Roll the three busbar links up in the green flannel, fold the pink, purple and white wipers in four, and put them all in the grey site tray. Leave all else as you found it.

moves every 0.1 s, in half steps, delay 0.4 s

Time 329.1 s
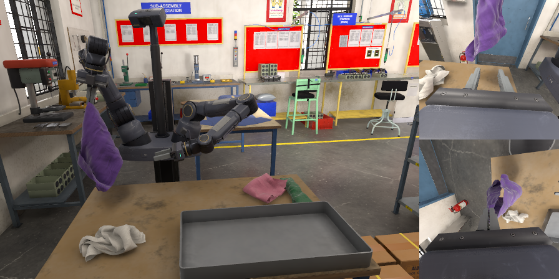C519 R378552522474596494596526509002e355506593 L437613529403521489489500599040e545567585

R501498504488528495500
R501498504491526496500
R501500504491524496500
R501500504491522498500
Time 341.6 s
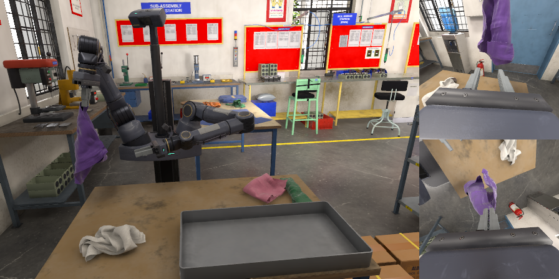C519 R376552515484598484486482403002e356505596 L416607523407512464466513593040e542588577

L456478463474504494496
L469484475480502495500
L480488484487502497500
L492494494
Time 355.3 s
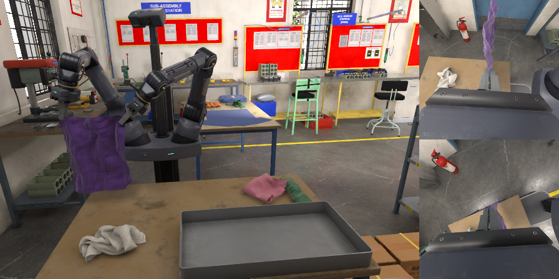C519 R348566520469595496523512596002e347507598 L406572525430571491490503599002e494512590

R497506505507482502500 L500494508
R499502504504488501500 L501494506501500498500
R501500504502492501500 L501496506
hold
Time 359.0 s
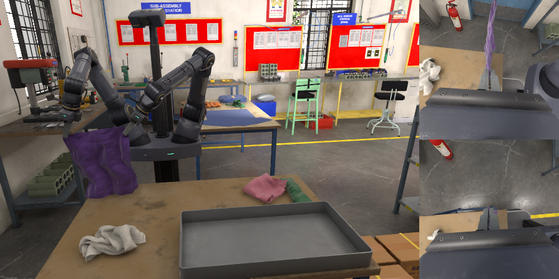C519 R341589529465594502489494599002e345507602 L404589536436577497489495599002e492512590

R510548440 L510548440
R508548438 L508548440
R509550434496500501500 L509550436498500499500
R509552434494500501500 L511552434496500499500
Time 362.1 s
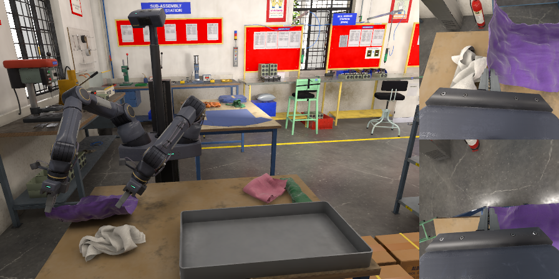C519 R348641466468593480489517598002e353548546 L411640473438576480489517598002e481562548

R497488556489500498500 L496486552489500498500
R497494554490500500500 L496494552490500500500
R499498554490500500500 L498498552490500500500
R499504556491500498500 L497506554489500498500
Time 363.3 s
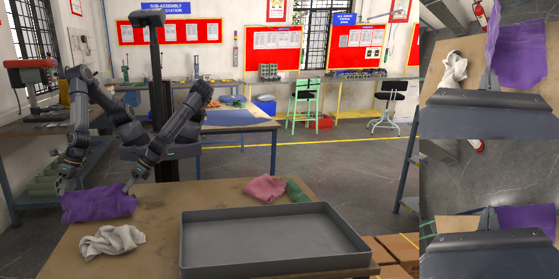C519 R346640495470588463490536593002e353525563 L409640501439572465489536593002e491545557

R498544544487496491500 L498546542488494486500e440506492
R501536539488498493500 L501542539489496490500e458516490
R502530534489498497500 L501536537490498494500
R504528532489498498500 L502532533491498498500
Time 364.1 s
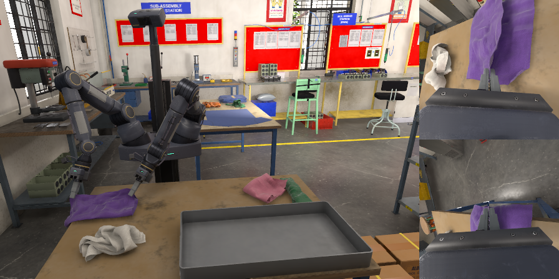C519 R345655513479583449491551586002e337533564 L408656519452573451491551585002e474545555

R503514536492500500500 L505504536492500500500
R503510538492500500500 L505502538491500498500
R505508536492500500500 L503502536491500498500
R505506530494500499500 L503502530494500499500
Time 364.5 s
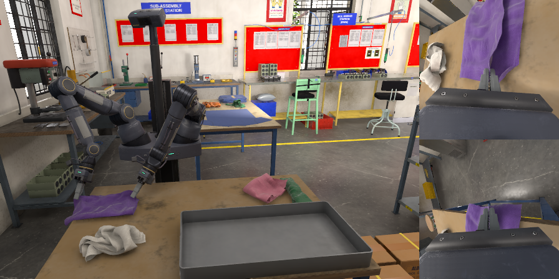C519 R346659519481581444491555583002e330540563 L408661523453571448491555583002e472550553

R503504520496500499500 L503500520496500501500
R503500512 L503500512
Le503506497
hold
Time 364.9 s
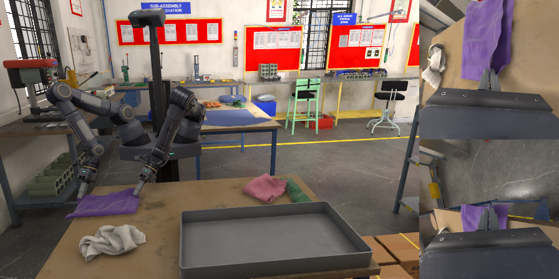C519 R346662526481577439492560579002e325546563 L409662531453568443491560579002e469552552

hold
hold
R501498504500500500510 L501496504500500500510
R499496506500500500508 L501496506500500500508
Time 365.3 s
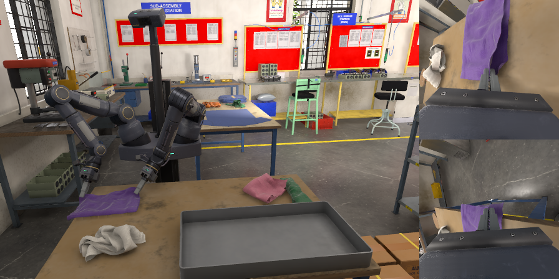C519 R347663529481576438492562578002e323548563 L409662534453567442491561578002e468553552

R500496508 L502496508
R500496508498500500512 L502496510498500500512
R500496508 L504496507
L503496505
R501498504
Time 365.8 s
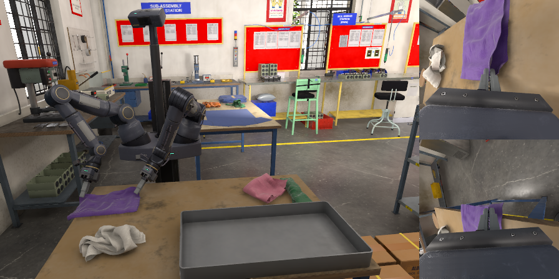C519 R346663529481576438492561579002e323548563 L409662534453567443491561579002e468553552

R503498503 L501498504
R504494507 L502496508
R505488513 L505490511
R507476521 L512482518
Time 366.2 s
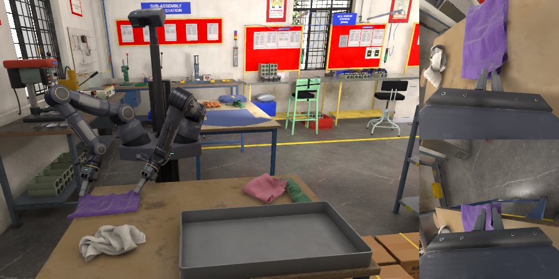C519 R346663530481576438492562578014e323548564 L409661536453567442491562578010e468553552

R509470529 L518476524
R509468527 L521472526
R507470521500500500504 L522470521
R503474512502496500500 L525470517502498500500
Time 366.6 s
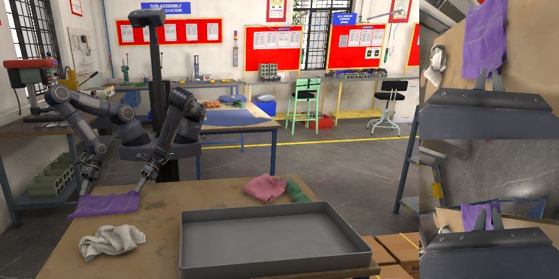C519 R347662532481576438492562578014e323547564 L410661537453567442491562578014e468552552

R499480504504492499507 L526470512506496501500
R493484498505488497500 L528470512513494501500e537460524
R488486495507482494504 L530470511516490500500e540454529
R484486494509476494500 L531470509519486502500e537448534
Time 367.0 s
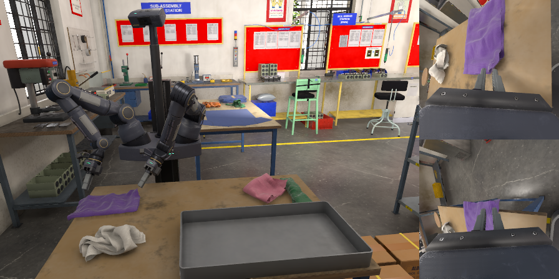C519 R348656536481576438492562578014e324542568 L413655541453567442491562578014e470547554

R482486494510472491504 L531468509523484503500
R482486492512470489500 L535468508527482502500
R479486491512466489504 L537468509529480501500
R480488493512464491500 L540468511529480501500
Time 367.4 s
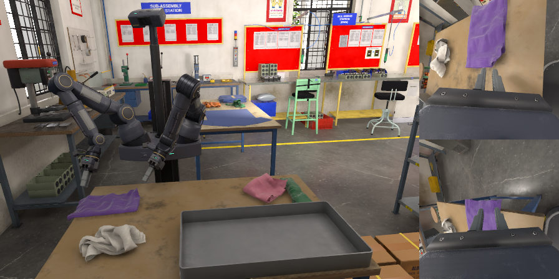C519 R347653536486578439488560579025e324534575 L418650543455570445488557581014e477539559

R480492493514464490503 L540468511529478501500
R479494491512466489500 L543468508529478501500
R479494491509466487504 L543470508527478502500
R481494490507468488500 L547470507525480500500
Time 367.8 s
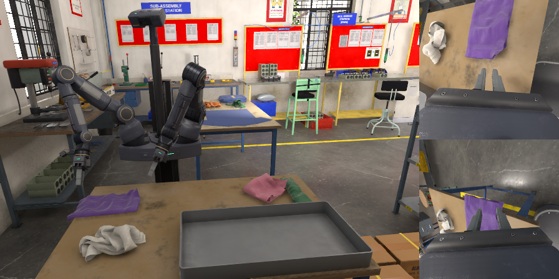C519 R343650534506583445473554579033e321528588 L426643545461580454476540589014e483526569

R487494491503470489500 L546472510520480499500
R493496489502472489500 L551470508518480500500
R493498489500474490504 L555472507516480498504
R493500487499476488500 L563472507518482498500
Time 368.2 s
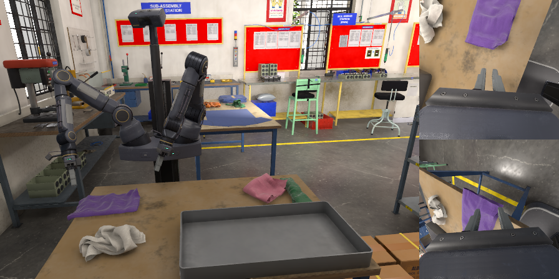C519 R338649532525586456458550575040e309535602 L434637546467588465461521590014e485515582

R494504485497476488500 L568474510517480496500
R496506483497476486500 L573474511517480496500
R496504483495474487503 L577476512517480494508e485488532
R495506481493474487500 L582476509517480494500e490492525
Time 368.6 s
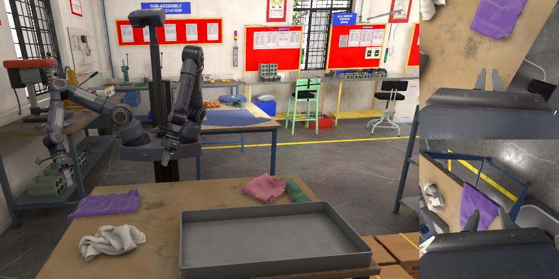C519 R335648529539585464447553567044e300547608 L444631548471592473449509586014e479507595

R495508481493476487500 L585476510517478494500e496494519
R495510481492478485500 L587476512517478494500e504496516
R495508481492478485504 L587476512517480494504e507498511
R497510480493478487500 L589476511515480494500e507498504
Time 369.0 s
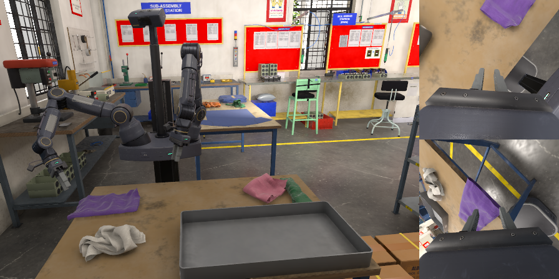C519 R333649526553580471442559556047e295560608 L458625549476595481438500578022e477504603

R499510480493478487500 L591478511513480495500e506498501
R500508482493480487500 L587480512511482493500
R498510484493480487500 L587480512511482493500
R499510486493482487500 L585480512509482494500
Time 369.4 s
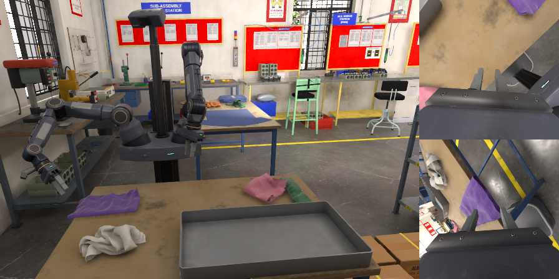C519 R332651522563573475440567544051e293572605 L473621551482598489428495569026e478503607

R501510487493484487504 L583482513506482492504
R501508487493486489500 L581482513504484493500
R503508489493488489500 L583482513504484493500e508504492
R506512492493488489500 L586482514502484493500e510504489
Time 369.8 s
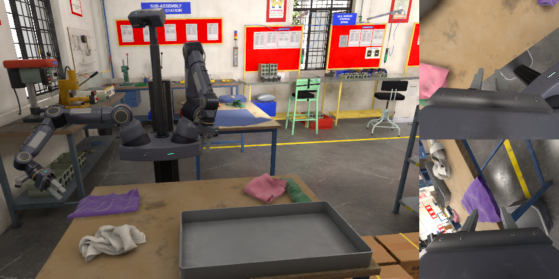C519 R331653518573566482441574531051e294583598 L491617553487599495419492558026e480503607

R508514492491488488500 L591482519502484493500e514504490
R510514491491488488500 L596482522501484494500e522504490
R513514493493488487500 L594484524501484494500e522506489
R513514493493488487500 L591484525501484494500
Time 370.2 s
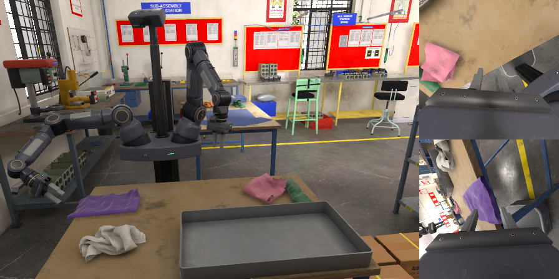C519 R331656515580558488444580521051e296591592 L508613555491600498412493547027e483503607

R511514493493490487500 L586484524501484496500
R511512495493492489500 L576486523501486496500
R510512498494494491500 L564490519501490496500
R508508498495496495500 L547492515501492498500
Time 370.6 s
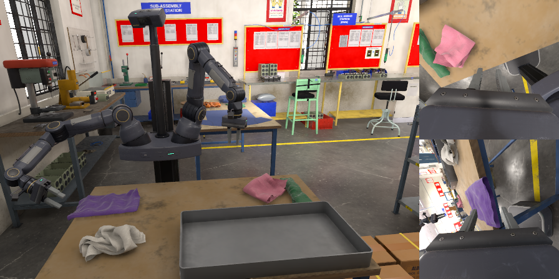C519 R333659512587549493451587510055e299599587 L529609559496600499406497535030e487504605

R504504499497498497500 L531494511
L516498506500498500500
hold
L500500502
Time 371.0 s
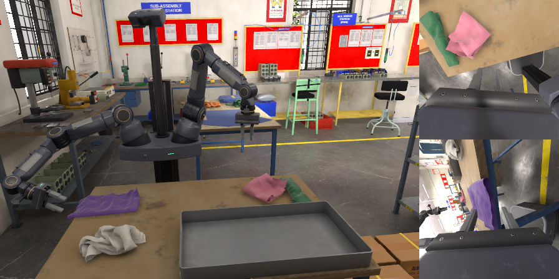C519 R335662511591542496458591503055e303606581 L545606563500600500403500526030e492506603

hold
R503500503500500500504
R507504504
R514510505500500500509
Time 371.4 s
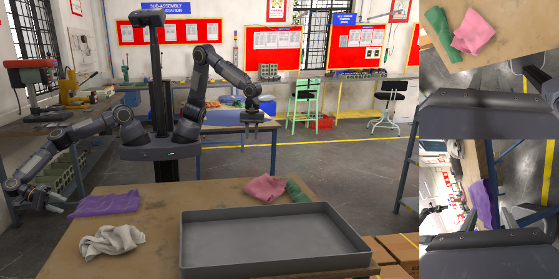C519 R336663511591540497460591501055e304607580 L549605564500600500403500524030e493507602

R520516507
R529520509500500500508
R531518511
R531512509
R530506505
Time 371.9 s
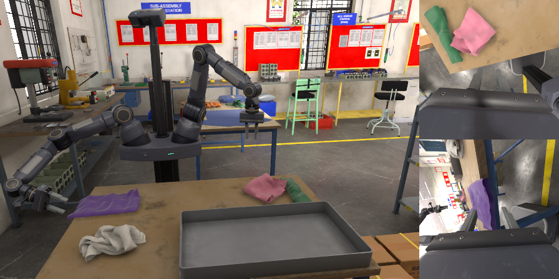C519 R337664511591540497460592501060e304607581 L549605564500600500403500524030e493507602

R530500503
R527498502
R527496502
R525492502e497502505
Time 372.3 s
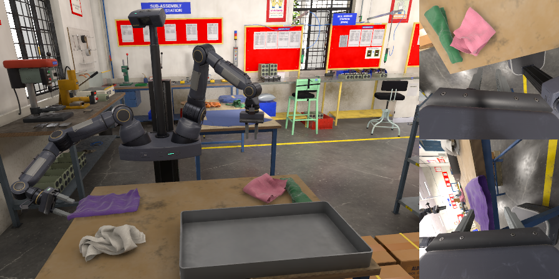C519 R343668513591540497460592502068e303609583 L549605564500600500403500524030e493507602

R523488503e496500509
R515490503
hold
hold
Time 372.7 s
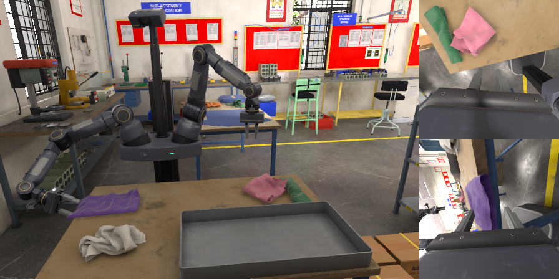C519 R348668513591540497460592502068e303609584 L549605564500600500403500524030e493507602

hold
hold
R505496503
R509494502
R511492503
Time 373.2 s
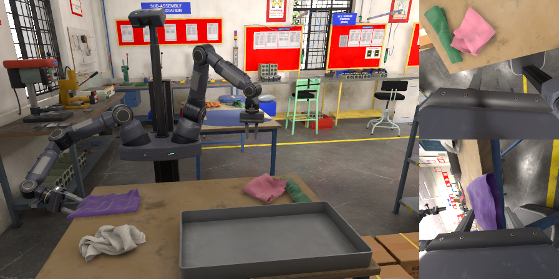C519 R351667513591540497460591502068e302609585 L549605564500600500403500524030e493507602

R511490503
R509486502
R504482501
R502480501
R500482502500500500483
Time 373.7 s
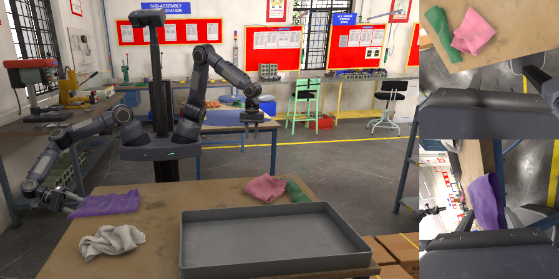C519 R353666513591540497460592502068e302608585 L549605564500600500403500524030e493507602

hold
R498498500500500500466
R498502500
R496504501500500500471
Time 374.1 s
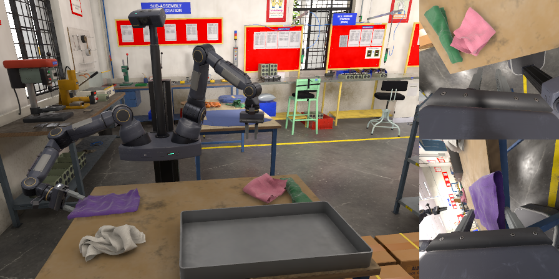C519 R354663513591540497460591502068e301606586 L549605564500600500403500524030e493507602

R497504503
R497504503498500500480
R498504500
R498502500
